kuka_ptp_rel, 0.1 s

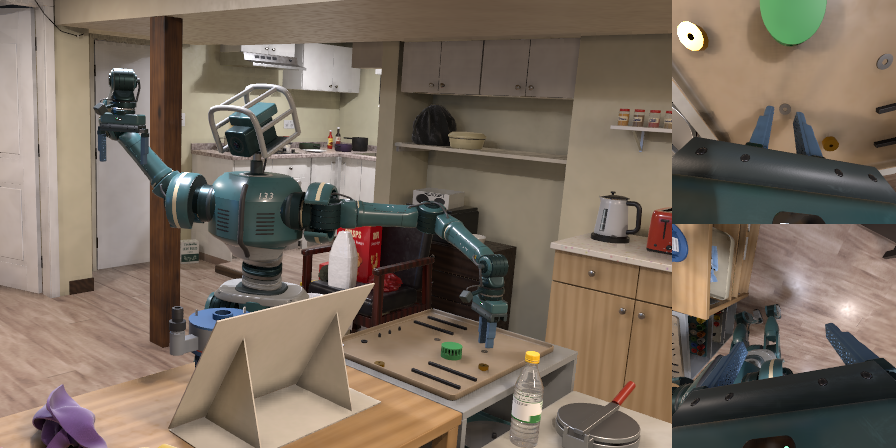R joints -1 135 41 97 -36 112 -145, 297 -292 467, 0 0 -100, 0 -100 0, 110. L joints 85 108 -102 73 -83 74 -99, 199 715 36, 1 0 -100, -89 -46 0, 28. Torso joints 406. Base. Camera 1984 637 652, -97 -19 -18, -20 98 5

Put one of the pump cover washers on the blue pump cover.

L: PTP_REL {A1 -0.06, A2 0.05, A3 -0.16, A4 0.18, A5 0.04, A6 -0.22, A7 0.10}
